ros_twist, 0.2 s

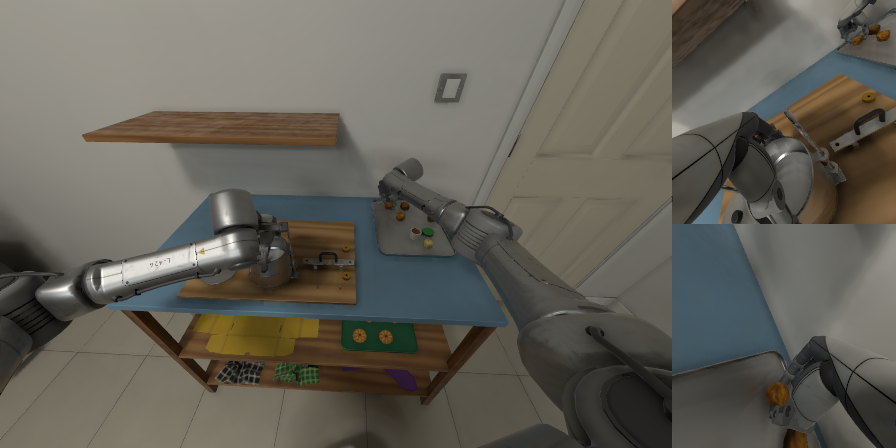R 874 -434 26, 7 -27 -96, 97 25 0, 18, tips 14 24 134, 17 70 135, 7 47 72, -11 44 64. L 620 45 107, -1 0 -100, -98 18 0, 104, tips 8 17 129, 25 -110 135, 7 -108 136, -10 -106 132. Base. Head -14 38. Camera 141 -22 553, 76 -19 -62, -24 -97 0

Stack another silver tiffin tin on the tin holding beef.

right_twist: {linear: {x: -0.004, y: 0.004, z: 0.089}, angular: {x: 0.00, y: 0.00, z: -0.02}}
right_gripper: {position: 0.003}
right_thumb: {thumb_x: 0.000, thumb_y: 0.000, thumb_z: 0.000}
right_index: {index_x: 0.000, index_y: 0.000, index_z: 0.000}
right_middle: {middle_x: 0.000, middle_y: 0.000, middle_z: 0.000}
right_ring: {ring_x: 0.000, ring_y: 0.000, ring_z: 0.000}
left_twist: {linear: {x: -0.003, y: -0.002, z: 0.030}, angular: {x: 0.00, y: 0.00, z: 0.00}}
left_gripper: {position: 0.104}
left_thumb: {thumb_x: -0.001, thumb_y: 0.005, thumb_z: -0.006}
left_index: {index_x: 0.000, index_y: -0.006, index_z: -0.003}
left_middle: {middle_x: 0.000, middle_y: -0.007, middle_z: 0.000}
left_ring: {ring_x: -0.004, ring_y: -0.008, ring_z: -0.001}
cmd_vel: {linear: {x: 0.000, y: 0.000}, angular: {z: 0.00}}
head: {pan: 0.00, tilt: 0.00}
